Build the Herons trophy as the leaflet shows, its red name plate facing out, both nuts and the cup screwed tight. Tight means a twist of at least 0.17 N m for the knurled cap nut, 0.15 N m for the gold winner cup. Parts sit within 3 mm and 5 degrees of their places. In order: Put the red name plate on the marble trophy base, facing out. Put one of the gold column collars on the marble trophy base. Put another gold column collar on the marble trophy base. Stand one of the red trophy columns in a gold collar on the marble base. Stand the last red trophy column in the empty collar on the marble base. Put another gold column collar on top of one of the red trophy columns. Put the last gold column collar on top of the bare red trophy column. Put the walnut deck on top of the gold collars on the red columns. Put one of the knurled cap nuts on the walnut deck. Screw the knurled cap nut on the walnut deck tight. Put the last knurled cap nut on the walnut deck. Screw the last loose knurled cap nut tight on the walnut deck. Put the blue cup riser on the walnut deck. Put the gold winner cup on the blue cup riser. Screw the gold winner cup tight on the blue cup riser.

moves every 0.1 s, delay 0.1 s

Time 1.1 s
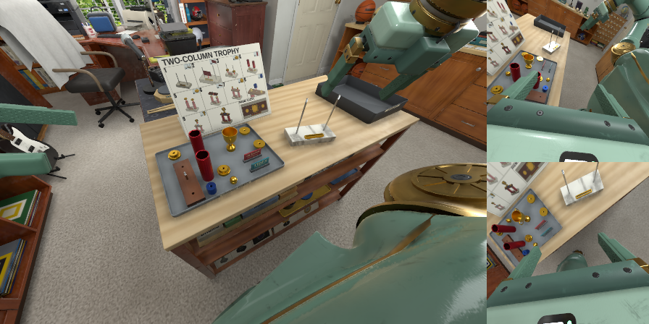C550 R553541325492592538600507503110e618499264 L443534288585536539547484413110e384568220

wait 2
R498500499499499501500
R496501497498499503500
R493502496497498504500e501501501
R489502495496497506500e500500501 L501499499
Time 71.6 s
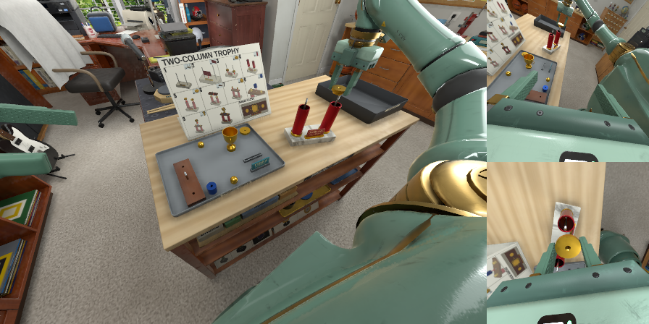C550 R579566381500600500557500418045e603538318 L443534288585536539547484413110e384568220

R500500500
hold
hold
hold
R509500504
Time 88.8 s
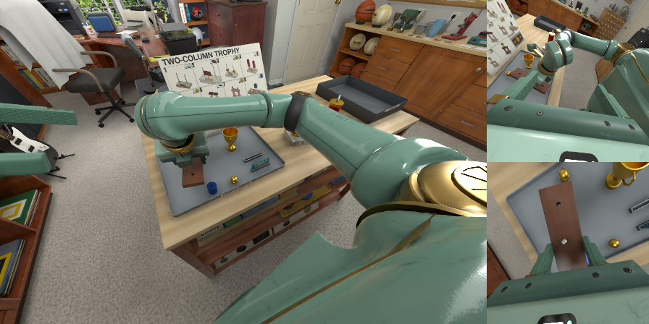C550 R464592327493594534598500520055e534554336 L443534288585536539547484413110e384568220

R540481528500519500500
R540481528500519500500
R540481528500518499500
R540481527500518499500
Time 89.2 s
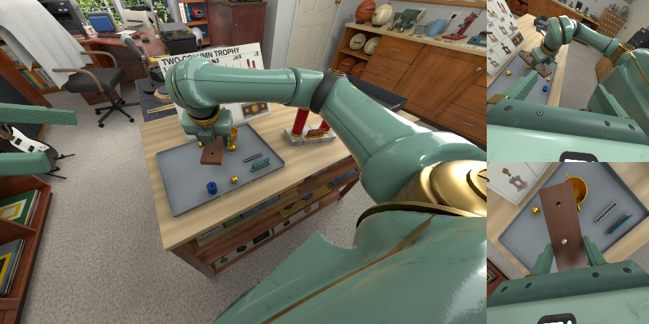C550 R481584339502594534600501492055e549544339 L443534288585536539547484413110e384568220

R540481528500519500500
R540481528500519500500
R540483528500518499500
R540484528500518499500e526491494
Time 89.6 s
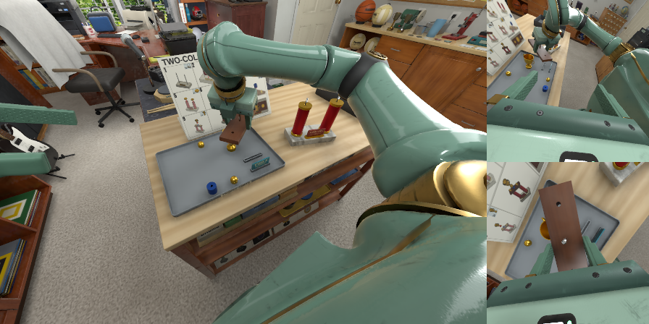C550 R498576351511594532594501465055e563536338 L443534288585536539547484413110e384568220

R541485528500519500500e526493493
R541487528500519500500e523494493
R540489528500518500500e520492493
R540491528501518499500e517490493
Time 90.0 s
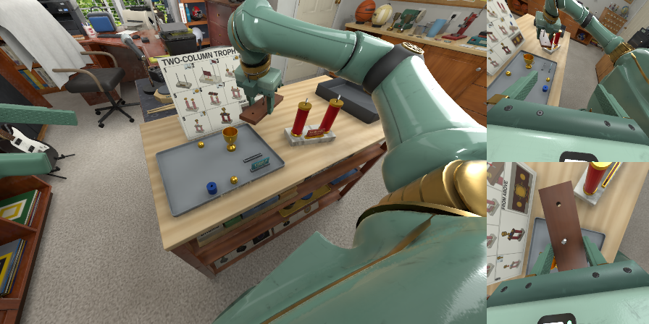C550 R516570364520594527580500440055e574533335 L443534288585536539547484413110e384568220

R540491527501518499500
R541491527500517500500
R541492528500518500500
R540492528501518500500
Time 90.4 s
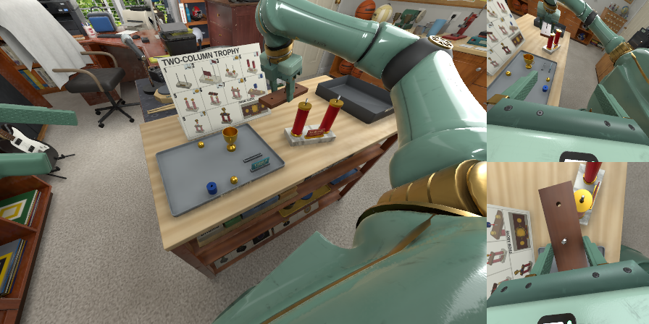C550 R533566377527594520561500421055e581530332 L443534288585536539547484413110e384568220

R540492528501518499500
R541492528501518499500
R539493527501517500500
R534496524501516500500
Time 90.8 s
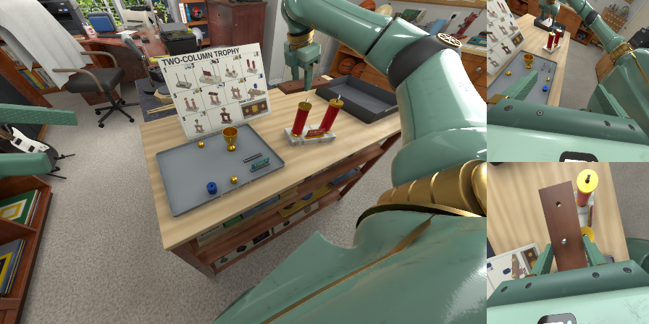C550 R551563389532594512536499407055e582529331 L443534288585536539547484413110e384568220

R520505514501512499500
R507513505501507499500
R501510500
R500502499500501500500
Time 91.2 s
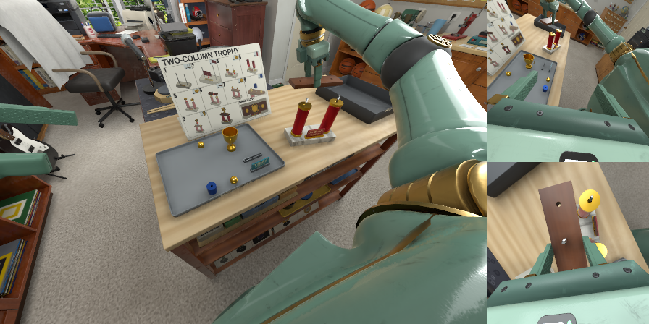C550 R561566396534594506518500402055e580530332 L443534288585536539547484413110e384568220

hold
hold
hold
R505499485
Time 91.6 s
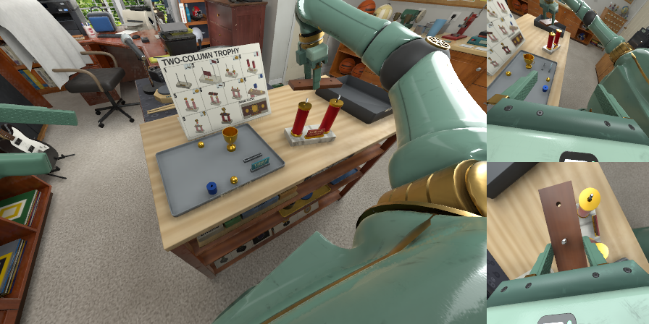C550 R561566396534594506517500401055e580530332 L443534288585536539547484413110e384568220

R509500470
R511500465
R510501468
R505504480
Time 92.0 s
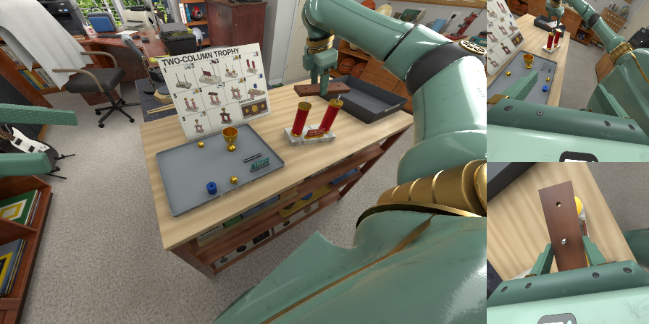C550 R565567385533594507518501402055e590531327 L443534288585536539547484413110e384568220

R502507493
R500509498
R500508499
R500504499
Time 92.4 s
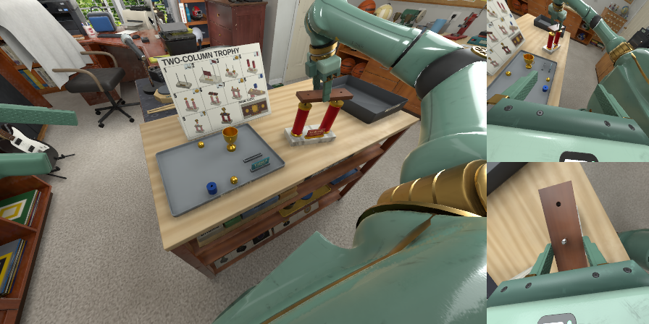C550 R566570381534594506517500402055e595532325 L443534288585536539547484413110e384568219

hold
hold
R500504500
R500509500
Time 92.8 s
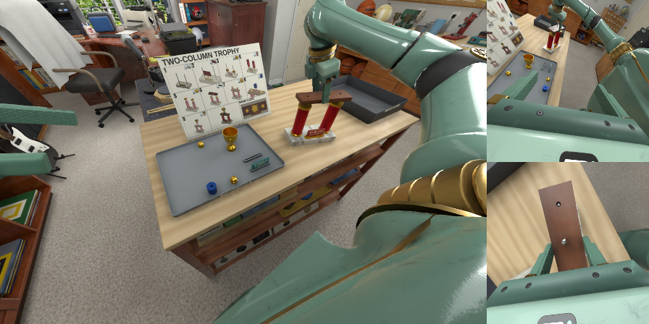C550 R566571381533594506517500402055e595533325 L443534288585536539547484413110e384568220

R500510500
R501511499
hold
hold
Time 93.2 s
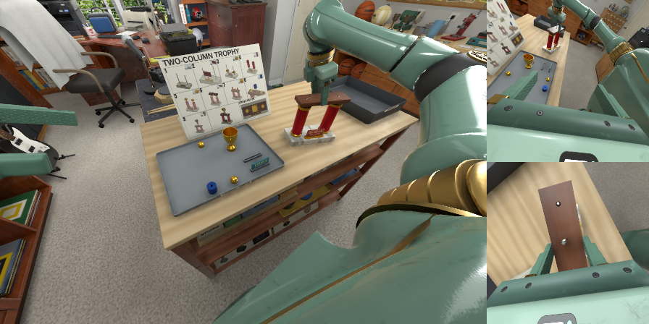C549 R566573382534594507517502402055e596534325 L443535288585536539547484413110e384568220

hold
hold
R501505500
R501500500
R501502500
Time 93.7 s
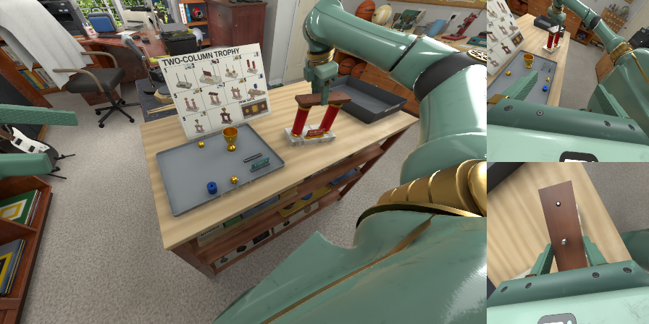C549 R566573381534594506517500402055e595534325 L443535288585536539547484413110e384568220

R501505500
R501509500
R502512500
hold
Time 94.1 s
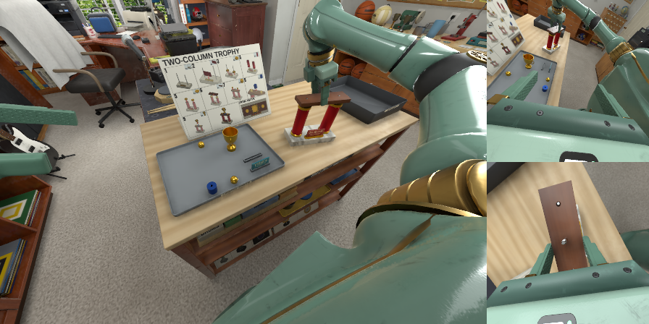C549 R566573382534594507518501402055e595534325 L443534288585536539547484413110e384568220

hold
hold
R501505500
R501498500
R501496500
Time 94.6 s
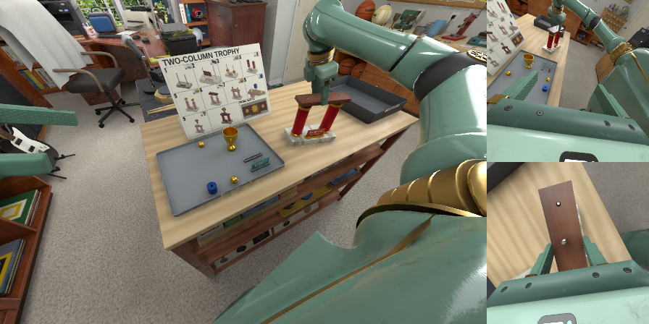C549 R566573381534594506517500402055e595534325 L443534288585536539547484413110e384568220

hold
hold
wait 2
R501499499
R501501499
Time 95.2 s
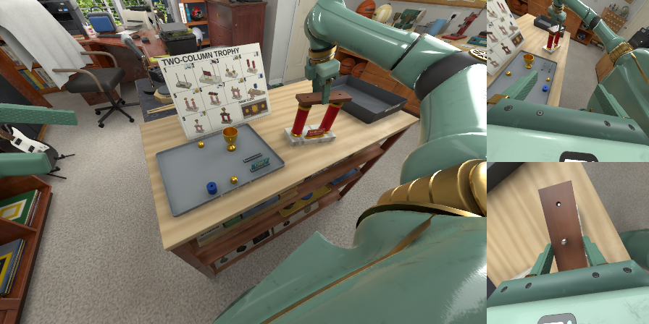C550 R566572381533594506517500402055e595533324 L443534288585536539547484413110e384568220

R500503499
R500504499
R500504499
R500505500
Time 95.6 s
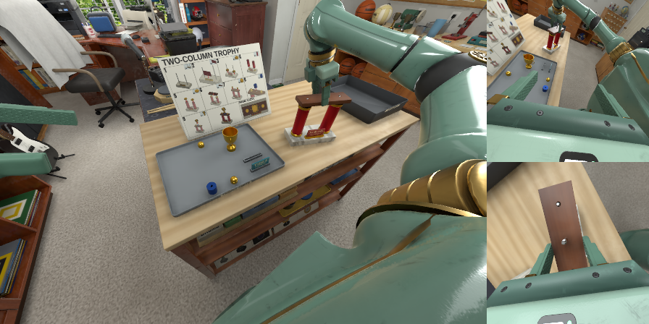C550 R566573381533594506517500402055e596534324 L443534288585536539547484413110e384568220

R500506500
hold
hold
R500500499
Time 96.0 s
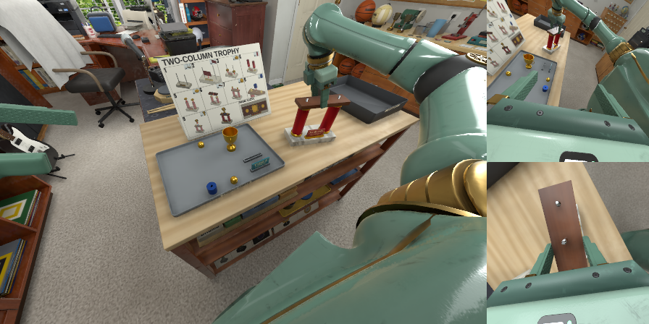C550 R566575381534594506517500402055e596534324 L443534288585536539547484413110e384568220

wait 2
R500502500
R500503500500500500514
R500504500500500500513 L500500500
hold
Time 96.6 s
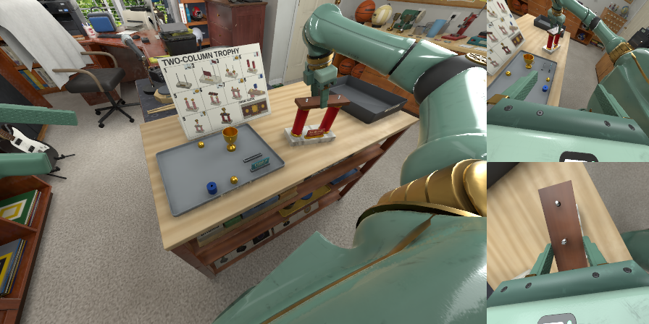C549 R566576381534594506518500402060e596535325 L443534288585536539547484413110e384568220

hold
hold
hold
hold
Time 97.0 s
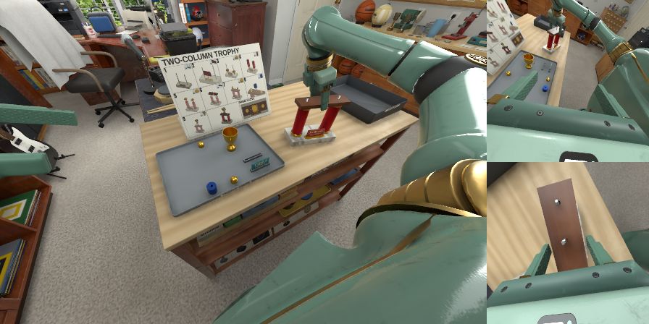C550 R566576381534594506518500402068e596535324 L443534288585536539547484413110e384568220

R496486498500502501500
R489475497500503501497
R472480495501506502507
R456491493501510504500
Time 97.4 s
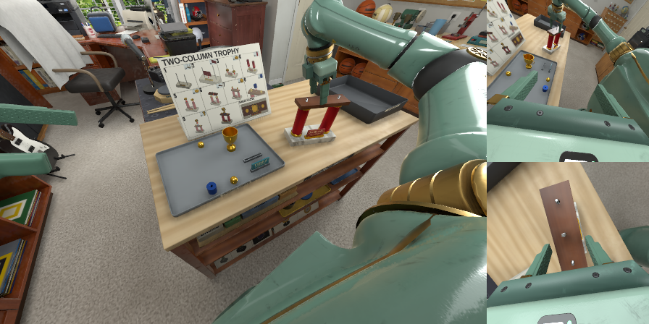C550 R562570381533594505514501401065e594533325 L443534288585536539547484413110e384568220

R448497492501512504500
R447498492501512504495
R448498492501512505500
R448498492501512505500
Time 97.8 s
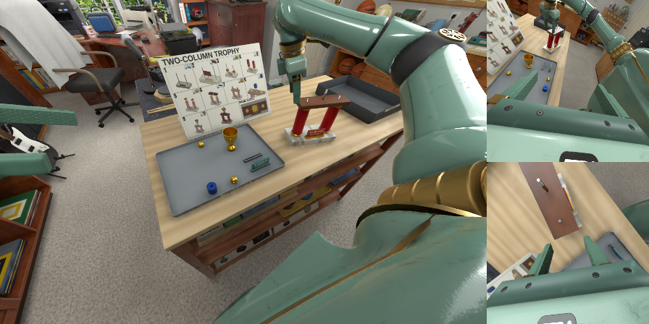C550 R540569377528596502496503400060e583528331 L443534288585536539547484413110e384568220

R448500492501511505500
R448503492501511505496
R449507493502512505500
R450511493502512505497
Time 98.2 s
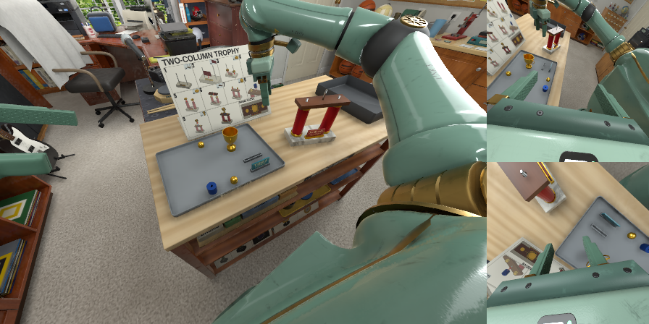C550 R517570374521598499478504403056e568524335 L443534288585536539547484413110e384568220

R450517493501512505500
R452522494501512505500
R454525494502511505500
R456527494502511505496
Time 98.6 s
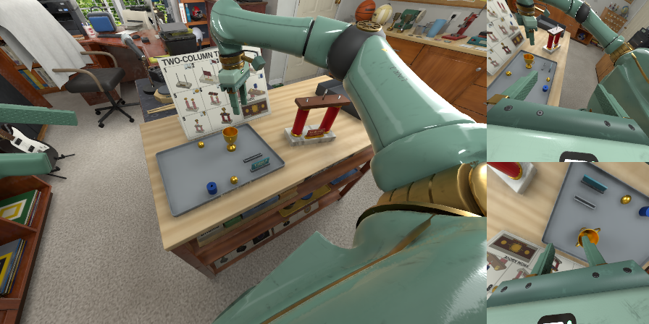C550 R495578371515599498460504409053e553526338 L443534288585536539547484413110e384568220

R456527494502511505500
R455528494502512505497
R456528494502512505500
R456528495502511505500
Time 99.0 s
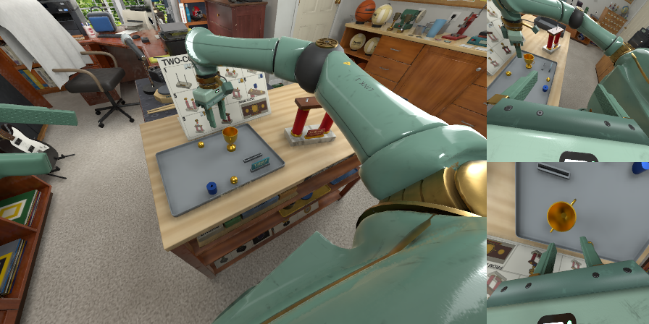C550 R475590368508600498444503417046e538532337 L443534288585536539547484413110e384568220

R457528495502511505500
R460528495502511505500
R475526497502508504500
R492521500501504503503
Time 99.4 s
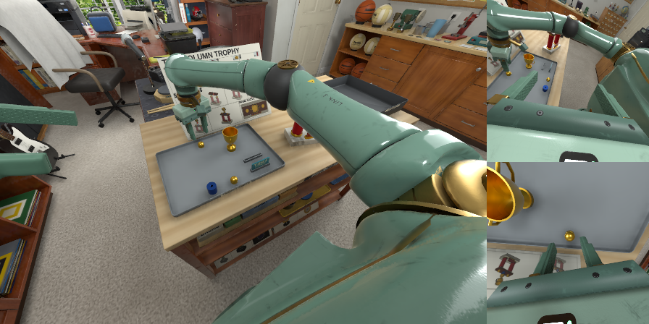C550 R457602366502600499431501428046e522540333 L443534288585536539547484413110e384568220

R500512501
R501504501501501501496
hold
hold
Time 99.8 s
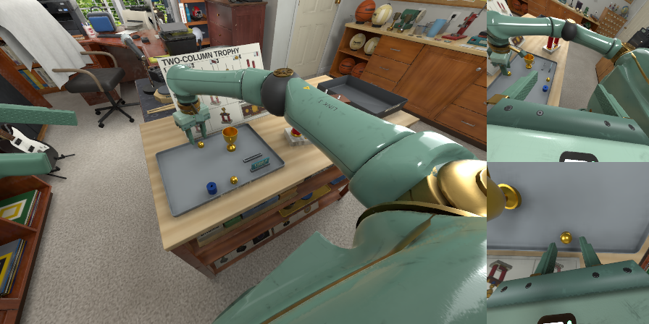C550 R456607366500600500429500430044e521543333 L443534288585536539547484413110e384568220

hold
hold
R500499499
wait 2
R502507499
R504514499
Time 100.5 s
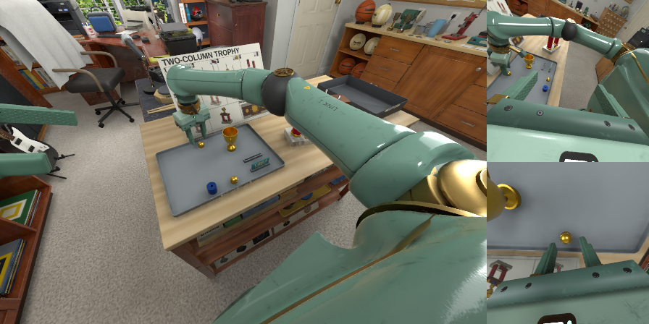C550 R456607366500600500429500430044e521543333 L443534288585536539547484413110e384568220

R503516499
R502513499
R501506500
R501501500
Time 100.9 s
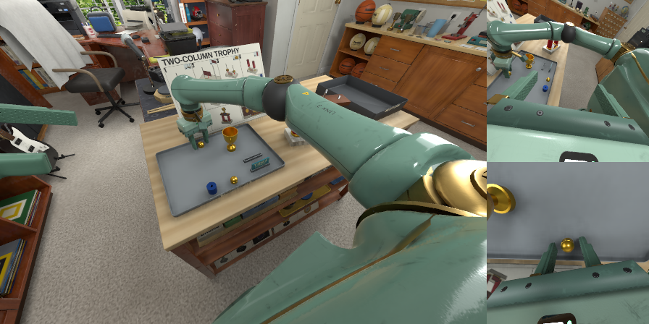C550 R457614366500600500429500430044e522546333 L443534288585536539547484413110e384568220

hold
R500500499500500500460
R500500499500500500460
R500499499500500500474
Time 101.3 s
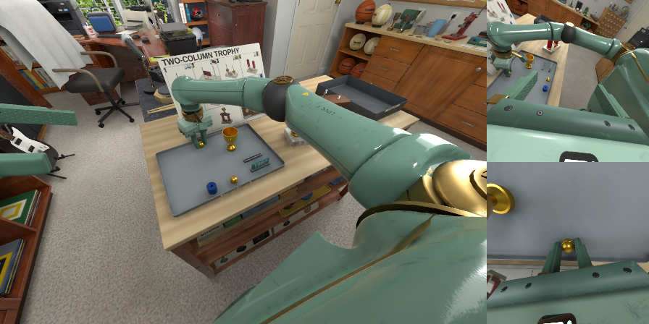C550 R457614366500600500429500430022e522547333 L443534288585536539547484413110e384568220

hold
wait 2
R503487496
R508475491
R518476481
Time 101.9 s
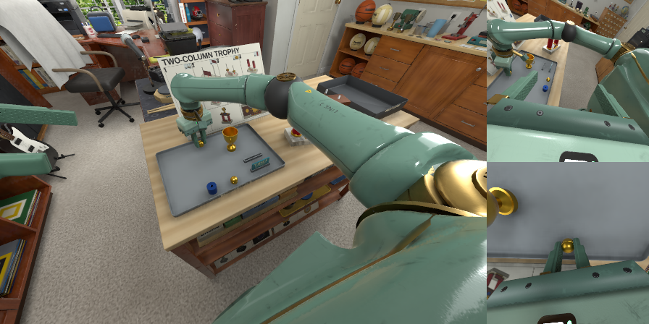C550 R458610364500600501429500430022e523545333 L443534288585536539547484413110e385568219

R526484471
R525491473e533487508
R518495480
R509497489
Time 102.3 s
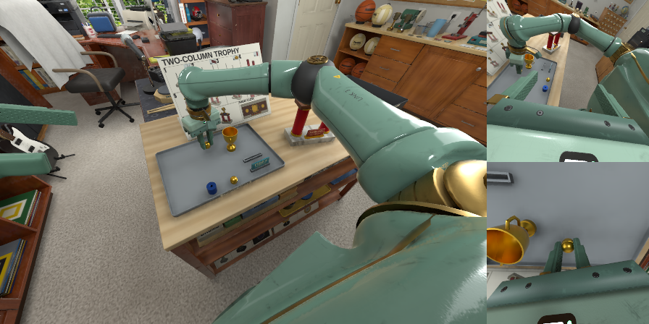C550 R468604354499600501429500430022e537539338 L443534288585536539547484413110e384568220

hold
hold
hold
R500498499 L501498499
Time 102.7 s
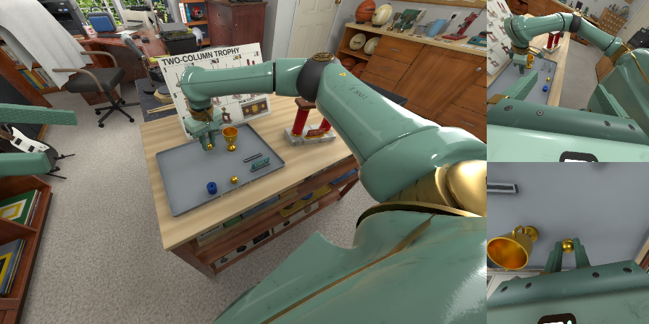C550 R469604353500600500429500430022e540538338 L443534288585536539547484413110e384568220

R500492499e500496498 L501493499e498488494
R501485499e500490496 L501486498e497477490
R501479499e500484494 L502480497e498472490
R501476499e500482494 L501476498e499470492
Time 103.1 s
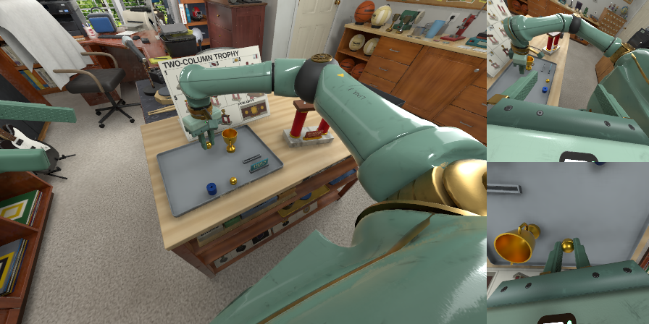C550 R468603354500600500429500430022e539539339 L442534289585536539547484413110e382567219

R501475500e500481494 L500475499501500500500e500469494
R501478500e500483494 L500479499e501473494
R500479499e499483494 L501480499e502475495
R500481500501500500500e499484494 L501481500e503477495
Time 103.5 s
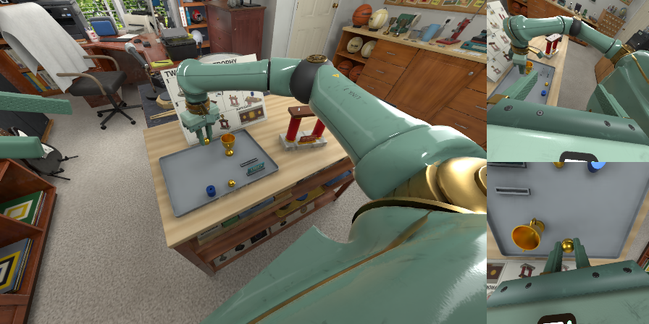C550 R466601357500600500429500430022e537540339 L440532292585536539547485413110e380563219

R500481500e499483494 L500481500e503476495
R501480500e499482494 L500480500e502475495
R500479499e499482494 L500479499e502475496
R500482499e498484494 L500482499e503477496
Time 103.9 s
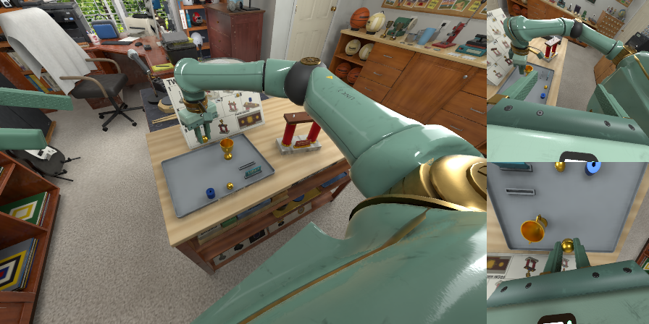C550 R464601360500600501429500430022e534541339 L438532295585536539547485413110e379561220

R500481500e498483494 L501481500e503476496
R500479500e498482494 L501479500e502474496
R501480499e498483495 L500480500e502475496
R501480499e498484495 L499480500e502476497
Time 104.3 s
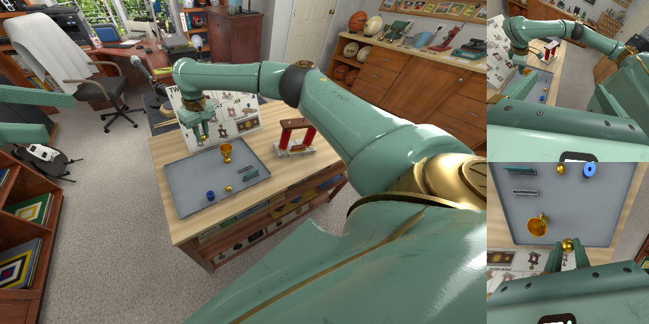C550 R462602363500600501429500430022e531543339 L436533298585536539547485413110e378559221

R500481500e498485495 L500480500499500500500e502475497
R500484500e497487494 L500485500e502477496
R501490500500500500500e497491495 L500490500e501483495
R500496500e498497497 Le500491496
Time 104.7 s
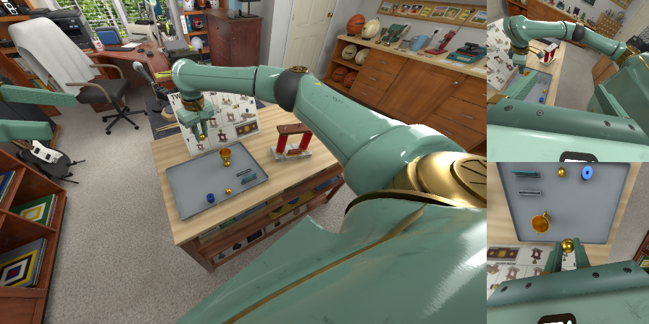C550 R460604365500600501429500430022e529545339 L434534300585536539547484413110e378558221

L500500500
R500499500500500500500
hold
hold
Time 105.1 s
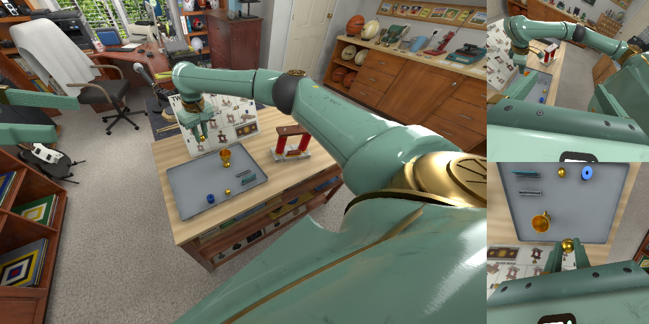C550 R460605365500600500429500430022e528546339 L434536301585536539547484413110e378557220

R501487499
R500477500
R500475500
R500480499499496500500
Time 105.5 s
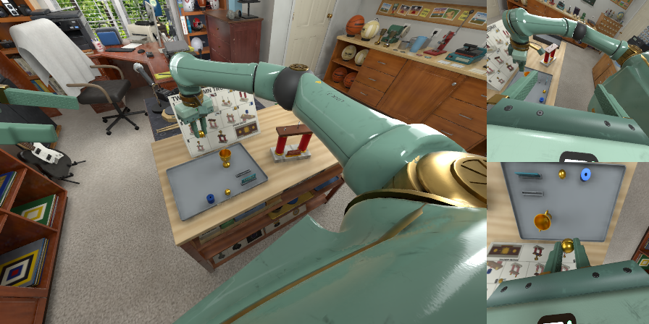C550 R460599365500600501429500430022e528543339 L434535301585536539547484413110e378557221

R501489499500479500500
R500496499500462500500
R500499500500454500500
R501500500501455500500
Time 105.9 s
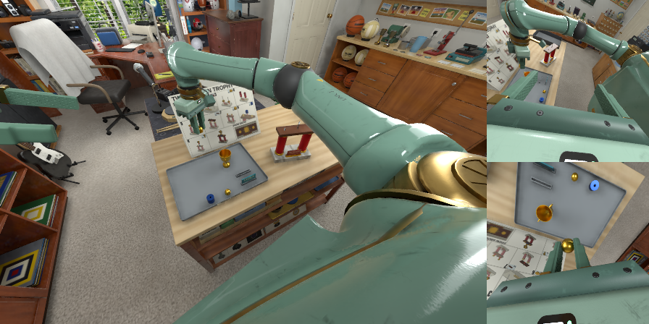C550 R460595365500600500462499407022e528542339 L434535301585536539547484413110e378557221

R501500499501473500500
R500500499500491500500
R500499500
hold
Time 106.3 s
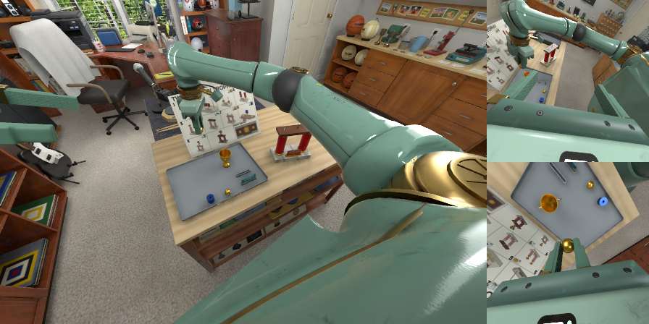C550 R460595365500600500495500400022e528544339 L434535301585536539547484413110e378557221

R503499500
R515499503501499500500
R529499507500497500500
R542499510500495500500
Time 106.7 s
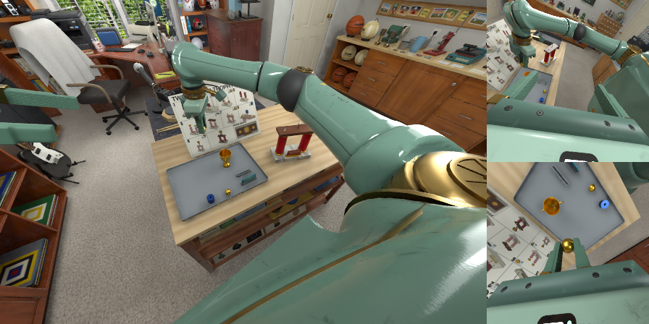C550 R465595367500600501497501400022e531545340 L434535301585536539547484413110e378557221

R549500512500494500500
R552500513499494500500
R552500512499494499500
R553500512500494499500
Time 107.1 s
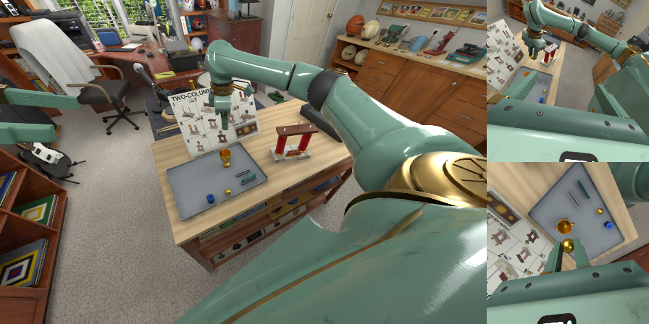C550 R486595372499600500506500400022e550546341 L434535301585536539547484413110e378557221

R552500513500494500500
R553499514500494500500
R552500513500494499500
R551500512500494499500
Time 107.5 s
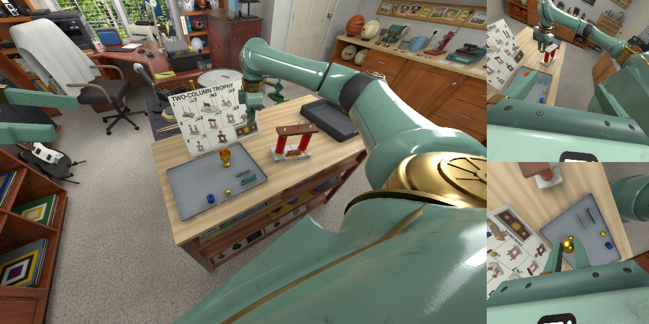C550 R509595378499600500515500401022e568547339 L434535301585536539547484413110e378557221

R552500512500494500500
R552499513500494500500
R553499513500494500500
R552500513500494500500
